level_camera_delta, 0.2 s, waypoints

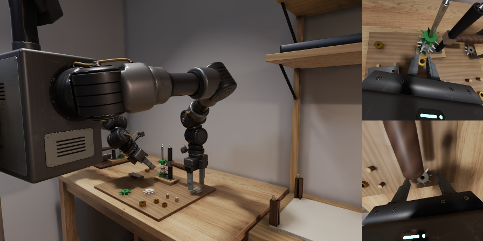R 58 373 939, 0 100 0, 65 0 76, 67. L -145 326 1056, 60 70 38, 54 0 -84, 19. Base. Camera 418, 0 11 99, 100 2 0

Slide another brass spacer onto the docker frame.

R499499500500500500500 L500450500501500501492 B500500500
